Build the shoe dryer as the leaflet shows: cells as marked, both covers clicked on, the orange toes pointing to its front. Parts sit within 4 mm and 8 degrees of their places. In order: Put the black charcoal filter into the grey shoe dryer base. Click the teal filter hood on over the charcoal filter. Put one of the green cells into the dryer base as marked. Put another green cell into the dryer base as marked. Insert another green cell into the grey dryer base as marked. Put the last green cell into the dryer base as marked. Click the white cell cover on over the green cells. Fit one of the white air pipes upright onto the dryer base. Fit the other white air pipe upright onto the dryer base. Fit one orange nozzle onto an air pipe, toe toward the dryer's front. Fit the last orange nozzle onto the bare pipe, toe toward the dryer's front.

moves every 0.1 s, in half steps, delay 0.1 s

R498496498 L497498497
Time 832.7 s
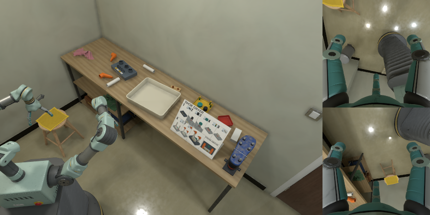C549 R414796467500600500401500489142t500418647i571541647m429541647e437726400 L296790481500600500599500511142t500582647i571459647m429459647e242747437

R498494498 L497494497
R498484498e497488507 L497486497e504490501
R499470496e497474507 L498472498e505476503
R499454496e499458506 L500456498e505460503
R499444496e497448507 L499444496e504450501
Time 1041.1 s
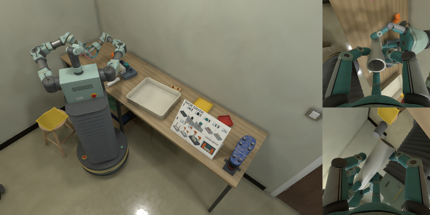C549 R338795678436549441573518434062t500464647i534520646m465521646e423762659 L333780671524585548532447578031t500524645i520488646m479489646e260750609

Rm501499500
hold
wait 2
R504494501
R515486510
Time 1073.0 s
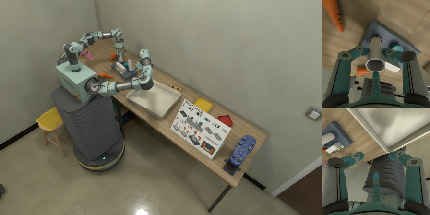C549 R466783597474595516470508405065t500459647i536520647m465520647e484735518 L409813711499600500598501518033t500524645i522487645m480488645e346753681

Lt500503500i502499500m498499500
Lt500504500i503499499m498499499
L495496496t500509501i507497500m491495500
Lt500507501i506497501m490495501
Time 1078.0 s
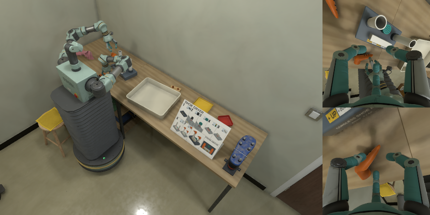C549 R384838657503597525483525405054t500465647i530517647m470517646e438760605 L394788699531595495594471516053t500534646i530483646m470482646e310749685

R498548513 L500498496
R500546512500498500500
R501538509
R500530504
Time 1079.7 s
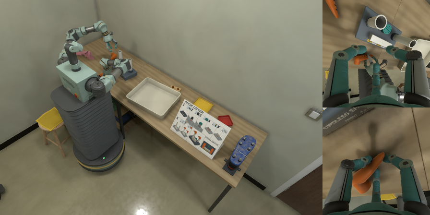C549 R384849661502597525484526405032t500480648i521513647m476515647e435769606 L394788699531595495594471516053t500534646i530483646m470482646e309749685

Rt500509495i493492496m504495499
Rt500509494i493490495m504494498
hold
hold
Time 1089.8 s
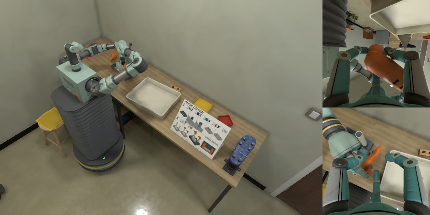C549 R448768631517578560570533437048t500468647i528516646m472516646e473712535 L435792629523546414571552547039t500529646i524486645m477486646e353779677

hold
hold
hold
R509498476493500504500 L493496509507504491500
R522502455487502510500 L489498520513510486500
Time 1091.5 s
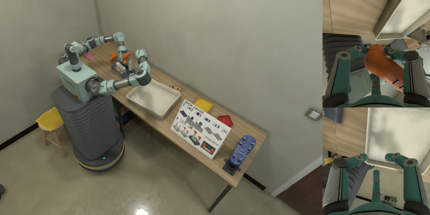C549 R471786595494598517556517419048t500468647i528516646m472516646e479723515 L427793652518571432597498524039t500529646i524486645m477486646e348764680

L480498549526532478500
L482498548526532480500
L482496548526532480500
L482496548525534483500
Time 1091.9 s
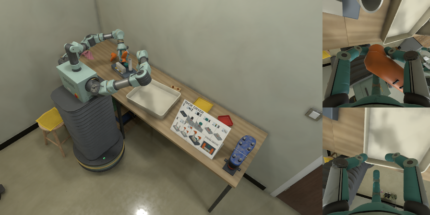C549 R472787594493599515555516418048t500468647i528516646m472516646e480724515 L424793662515579441598482501039t500529646i524486645m477486646e347756680

L480498549525534483500
L480498549525536483500i467521479
L482498548525536483500
L482498548524536486500
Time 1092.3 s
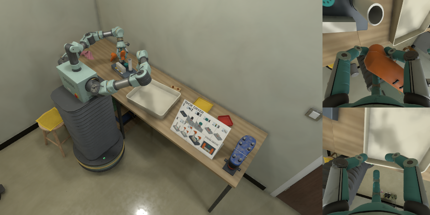C549 R472787594494599515555516418048t500468647i528516646m472516646e480724515 L422793670513585450595474480039t500529646i524486645m477486646e346753680

L482498548525536488500
L482498548523538489500
L482498548523538489500
L482498548522540490500
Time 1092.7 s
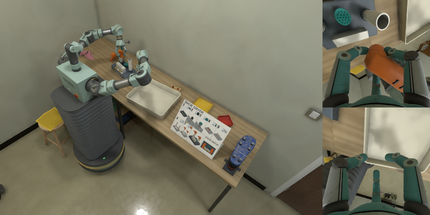C549 R472787594494599515555516418048t500468647i528516646m472516646e480724515 L418793681510592461584471453039t500529646i524486645m477486646e346747679

L482498548523540491500
L482498548523540491500
L482498548522540494500
L482498548522540494500
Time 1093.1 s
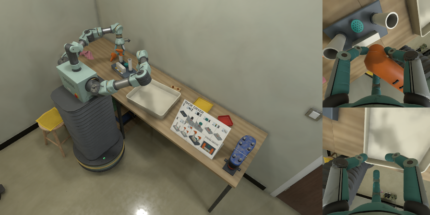C549 R472787595494599515555516418048t500468647i528516646m472516646e480724515 L416794690507596472568475431039t500529646i524486645m477486646e346744679

L481500546521540497500
L482500548521540497500
L482500548521540497500
L480500549520540498500
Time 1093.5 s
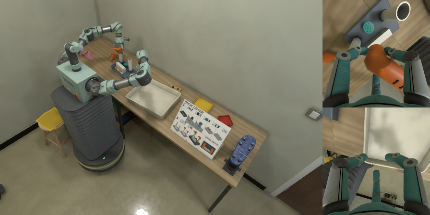C549 R472787594494599515555516418048t500468647i528516646m472516646e480724515 L413794698504598481551482416039t500529646i524486645m477486646e347742678

L478502550519540501500
L479502552519538501500
L482504545515530503500
L485506534510522501500
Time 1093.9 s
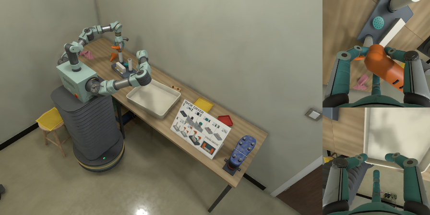C549 R472787595494599515555516418048t500468647i528516646m472516646e480724515 L410795708501600493527493404039t500529646i524486645m477486646e347740678

L491504519507512500500
hold
hold
L496498498500500500500
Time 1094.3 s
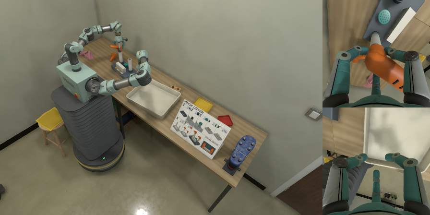C549 R472787595494599515555516418048t500468647i528516646m472516646e480724515 L409796712500600497520497402039t500529646i524486645m477486646e347741678

hold
hold
L498508497
L499518498
L497524499
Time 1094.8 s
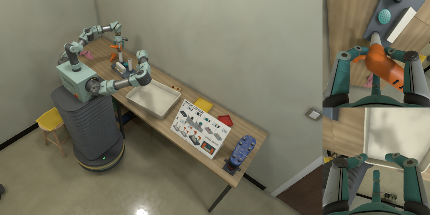C549 R472787594494599515555516418048t500468647i528516646m472516646e480724515 L409797712500600497520497402039t500529646i524486645m477486646e347742678

L497524499
L496526498
L496528498
L496528498
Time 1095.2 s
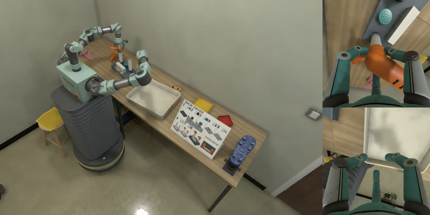C549 R472787595494599515555516418048t500468647i528516646m472516646e480724515 L409801712500600497520497402039t500529646i524486645m477486645e347744678

L498532497
L498536497i467521479m531521479
L499540498
L497542499
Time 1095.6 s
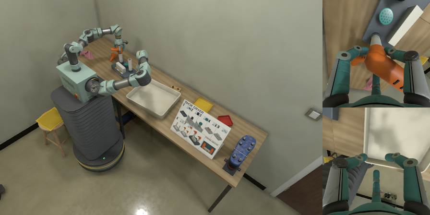C549 R471787594494599515555516418048t500468647i528516646m472516646e480724515 L409805712500600498520498402039t500528645i524486645m477486645e346746679

L497540499
L496534498i466519479m533519479
hold
hold
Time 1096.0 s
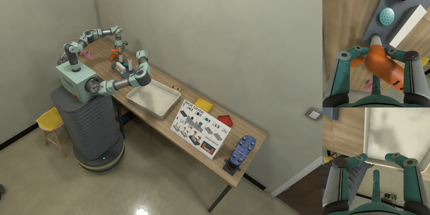C549 R471787594494599515555516418048t500468647i528516646m472516646e480724516 L409807712501600498520498402039t500528645i524486645m477486645e346748680

hold
L497524499
L496514498
L496504498498500501500
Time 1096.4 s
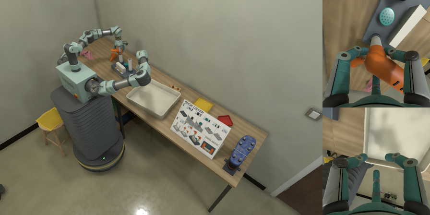C549 R471787594494599515555516418048t500468647i528516646m472516646e480724516 L409807712501600498520498402039t500528645i524486645m477486645e346748679

L496498498499500498500
L495496496
hold
hold
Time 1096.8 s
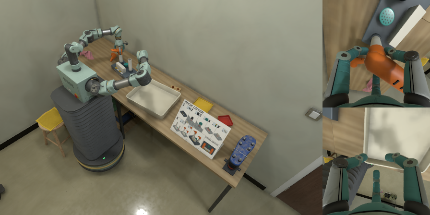C549 R472787595494599514555516418048t500468647i528516646m472516646e480724516 L409807712501600498520497402039t500528645i524486645m477486645e345747680

hold
Lt500486495i481511492m518511492
Lt500501500i499500500m501500500
Lt500501500i501499500m499500500
Lt500502500i502499500m498499500
Lt500503500i502499500m498499500
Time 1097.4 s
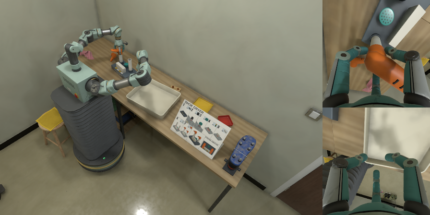C549 R471787594494599515555516418048t500468647i528516646m472516646e480724515 L408806712501600498520497402044t500530646i526484646m475485646e345747680

Lt500508500i507496500m492496500
Lt500513500i513493500m487493500
Lt500511501i511494501
hold
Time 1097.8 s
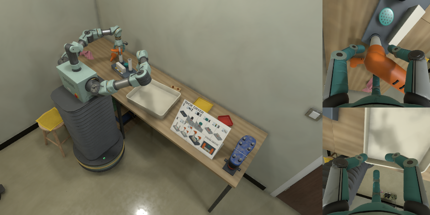C549 R472787595494599515555516418048t500468647i528516646m472516646e480724515 L408807712501600497520497402064t500541646i535479646m466480646e345747680

Li502499500m497499501
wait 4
L497492499
L497480499
L497464499
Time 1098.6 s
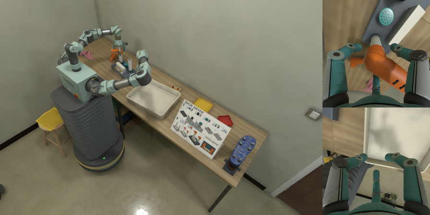C549 R472787595494599515555516418048t500468647i528516646m472516646e480724515 L408806712501600497520497402073t500545647i538477647m461478647e345746680

L498448497
L498438497
L498430497
L496434498
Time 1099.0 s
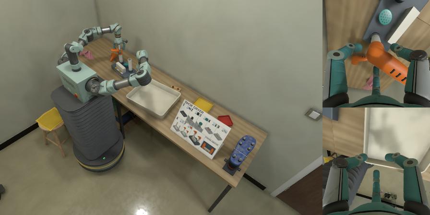C549 R471787595494599515555516418048t500468647i528516646m472516646e480724515 L409799712501600498520497402073t500545647i538477647m461478647e345743679

L496448498
L496468498
L496482498
hold
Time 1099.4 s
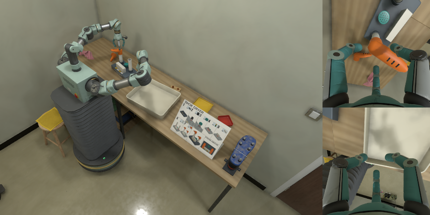C549 R472787594494599515555516418048t500468647i528516646m472516646e480724515 L409790712501600498520497402073t500545647i538477647m461478647e347737677

hold
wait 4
L495500496
hold
hold
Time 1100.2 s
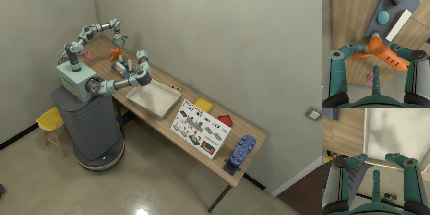C549 R472787594494599515555516418048t500468647i528516646m472516646e480724515 L408789712501600497520497402073t500545647i538477647m461478647e347737677

hold
L490480506500490500500t500496500i497502500m504502500
L478464518500480500500t500495500i496503500m504503500
L458464539500468500500t500495500i496503500m505503500
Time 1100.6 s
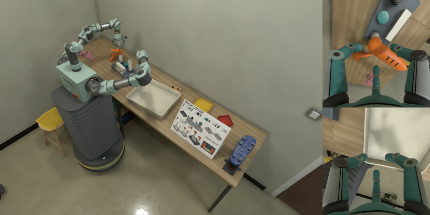C549 R472787595494599515555516418048t500468647i528516646m472516646e480724515 L408788712501600497523497403070t500543647i537478647m463478647e347736676

L439480554500460500500t500495500i496503500m505503500
L428506563500454500500t500495500i496503500m505503500
L425526562502452499500t500499500i499501500m502501500
L429544558502452499500t500492498i490506497m510506497
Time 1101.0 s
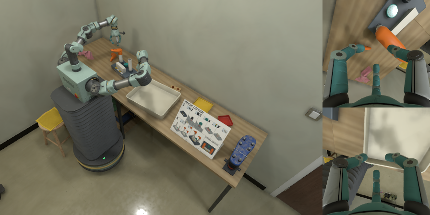C549 R472787594494599515555516418048t500468647i528516646m472516646e480724515 L400785720502600498542497409059t500537647i533481647m468482647e344735677

L431556552502452499500t500499500i498501500m501500500
L437564546500454500500t500494499i492504499m508504498
L442572539500454500500t500502501i502498501m497498501
L449578532500454500500
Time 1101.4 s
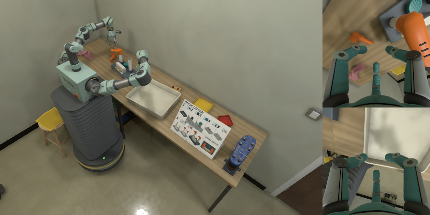C549 R471787595494599515555516418048t500468647i528516646m472516646e480724515 L387796731503600499569497427046t500532646i527485646m474485646e335743682

L453584527502452499500
L459590522502452499500e474566515
L463592517502454499500
L469594511499454498500
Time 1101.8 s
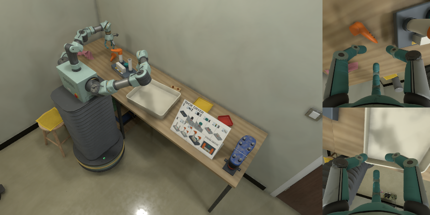C549 R471787595494599515555516418048t500468647i528516646m472516646e480724515 L379811737503600500587497450053t500534647i530483646m471483647e328753685

L475596508499454498500m499500500
L484594505499454498500
L488590503502456499500
L493572500502464499500
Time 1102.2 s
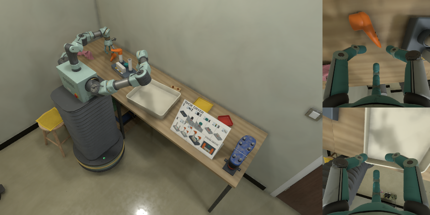C549 R471787595494599515555516418048t500468647i528516646m472516646e480724515 L376828739504600500597496476053t500535647i530482646m470483647e326763686

L496552498502474499500
L498526497499486498500
L500510496
hold
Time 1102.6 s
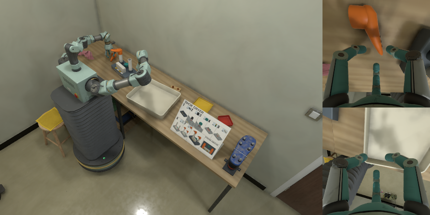C549 R471787595494599515555516418048t500468647i528516646m472516646e480724515 L375837739504600501599496490053t500535647i530482646m470483647e326768685

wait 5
L500496496
hold
hold
hold
L497518495502502499500
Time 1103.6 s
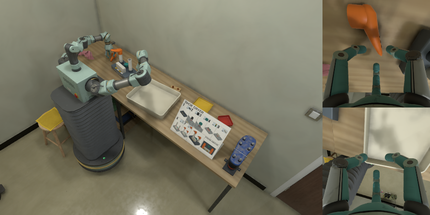C549 R471787595494599515555516418048t500468647i528516646m472516646e480724515 L375837739504600501599496490053t500535647i530482646m470483647e326768685

L497538495502504499500
L497552495
L500548496
L500540496
